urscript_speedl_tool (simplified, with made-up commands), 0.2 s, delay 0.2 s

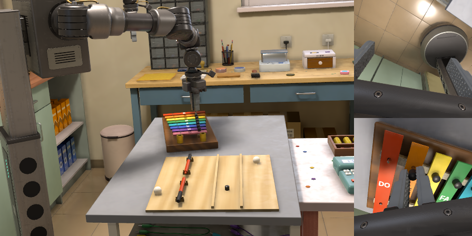R 42 531 2042, 1 100 0, 55 -1 -83, 12. L -217 257 2341, 0 100 0, 13 0 -99, 110. Base. Camera 1413, -2 27 96, 100 7 0

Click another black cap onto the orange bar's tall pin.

right: speedl(in_tool([0.000, 0.003, 0.022, 0.00, 0.00, 0.00]), a=5)
right: rq_move(255)
left: speedl(in_tool([0.000, 0.000, 0.000, 0.00, 0.00, 0.00]), a=5)
left: rq_move(0)
set_base([0.000, 0.000, 0.00])
